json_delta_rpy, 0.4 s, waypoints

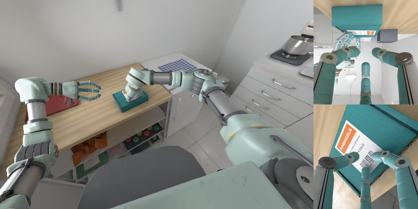R 620 5 933, 50 18 -85, -80 -29 -53, 29, tips 0 -23 147, 20 11 147, -20 11 147. L 625 189 1004, 24 -84 -49, 77 47 -43, 28, tips 0 22 147, 19 -11 146, -19 -11 147. Base. Head -15 48. Camera 103 -19 1399, 64 -17 -75, -26 -97 0

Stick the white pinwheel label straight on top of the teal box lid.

{"right": {"position": {"x": 0.2, "y": -1.7, "z": 31.8}, "rotation": {"roll": 0.0, "pitch": 0.0, "yaw": 0.1}, "thumb": {"thumb_x": 0.0, "thumb_y": -0.1, "thumb_z": 0.0}, "index": {"index_x": 0.4, "index_y": 0.6, "index_z": 0.3}, "middle": {"middle_x": -0.7, "middle_y": 1.4, "middle_z": 0.3}}, "left": {"position": {"x": -0.2, "y": 0.0, "z": 0.1}, "rotation": {"roll": 0.1, "pitch": 0.0, "yaw": 0.0}, "thumb": {"thumb_x": 0.0, "thumb_y": 0.5, "thumb_z": -0.1}, "index": {"index_x": 0.3, "index_y": 0.6, "index_z": 0.1}, "middle": {"middle_x": -0.3, "middle_y": -0.1, "middle_z": 0.1}}, "base": {"forward": 0.1, "left": 0.0, "turn_left": 0.0}}
